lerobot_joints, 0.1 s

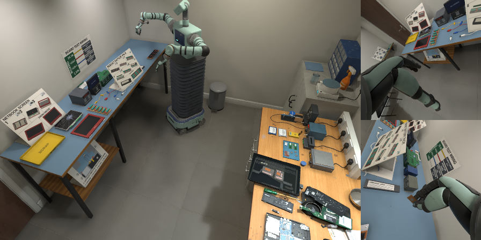R joints -42 79 55 117 111 -80 30, 302 -510 334, 0 0 -100, 100 2 0, 0, tips 12 34 104, 20 45 105, 5 45 105. L joints 64 90 -53 113 97 -76 66, 474 343 346, 0 0 -100, -100 0 0, 81, tips 13 10 103, 18 -89 104, 3 -89 105. Torso joints 375. Base. Camera 1243 1914 1413, -37 -61 -70, -85 53 -2
{"right_j1.pos": -42.1, "right_j2.pos": 78.8, "right_j3.pos": 55.3, "right_j4.pos": 116.8, "right_j5.pos": 111.1, "right_j6.pos": -80.4, "right_j7.pos": 30.2, "right_grip.pos": 0, "right_thumb_x.pos": 12.4, "right_thumb_y.pos": 33.5, "right_thumb_z.pos": 104.3, "right_index_x.pos": 19.6, "right_index_y.pos": 44.9, "right_index_z.pos": 105.4, "right_middle_x.pos": 5.1, "right_middle_y.pos": 44.6, "right_middle_z.pos": 105.3, "left_j1.pos": 63.9, "left_j2.pos": 89.9, "left_j3.pos": -53.1, "left_j4.pos": 112.9, "left_j5.pos": 96.7, "left_j6.pos": -75.9, "left_j7.pos": 66.1, "left_grip.pos": 100, "left_thumb_x.pos": 12.7, "left_thumb_y.pos": 10.3, "left_thumb_z.pos": 103.3, "left_index_x.pos": 17.8, "left_index_y.pos": -89.0, "left_index_z.pos": 104.3, "left_middle_x.pos": 3.4, "left_middle_y.pos": -89.5, "left_middle_z.pos": 105.3, "t1.pos": 374.8, "forward.pos": 0.0, "left.pos": 0.0, "turn_left.pos": 0.0}

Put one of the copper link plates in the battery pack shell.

{"right_j1.pos": -41.4, "right_j2.pos": 80.2, "right_j3.pos": 53.8, "right_j4.pos": 115.7, "right_j5.pos": 110.8, "right_j6.pos": -79.6, "right_j7.pos": 30.2, "right_grip.pos": 0, "right_thumb_x.pos": 12.7, "right_thumb_y.pos": 38.5, "right_thumb_z.pos": 102.6, "right_index_x.pos": 19.4, "right_index_y.pos": 43.0, "right_index_z.pos": 104.8, "right_middle_x.pos": 5.2, "right_middle_y.pos": 42.6, "right_middle_z.pos": 104.3, "left_j1.pos": 64.2, "left_j2.pos": 88.5, "left_j3.pos": -53.4, "left_j4.pos": 111.3, "left_j5.pos": 96.6, "left_j6.pos": -76.4, "left_j7.pos": 65.6, "left_grip.pos": 100, "left_thumb_x.pos": 12.7, "left_thumb_y.pos": 10.3, "left_thumb_z.pos": 103.3, "left_index_x.pos": 17.8, "left_index_y.pos": -89.0, "left_index_z.pos": 104.3, "left_middle_x.pos": 3.4, "left_middle_y.pos": -89.4, "left_middle_z.pos": 105.3, "t1.pos": 374.8, "forward.pos": -7.3, "left.pos": -0.3, "turn_left.pos": -0.6}
